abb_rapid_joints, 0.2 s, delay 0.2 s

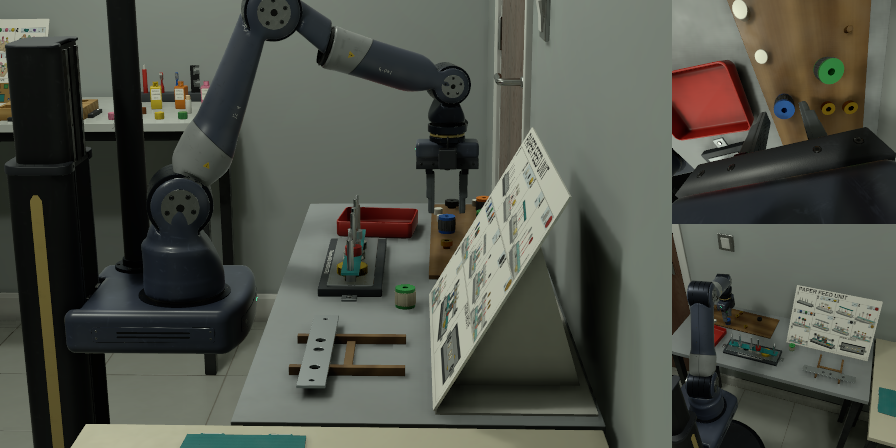R joints -12 33 76 0 71 103, 530 101 57, 0 0 -100, 100 -1 0, 44. Torso joints 340. Base. Camera 464 -1880 570, -7 96 -27, 100 6 -2
MoveAbsJ [-12.2,32.8,76.1,-0.2,71.3,102.8], vmax, fine, tool0;
g_MoveTo 44.3;
Set_torso [340.2];
Set_base [0.0,0.0,0.0];

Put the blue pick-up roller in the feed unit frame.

MoveAbsJ [-12.2,34.2,78.2,0.0,67.3,102.7], vmax, fine, tool0;
Set_base [0.1,-0.1,0.0];
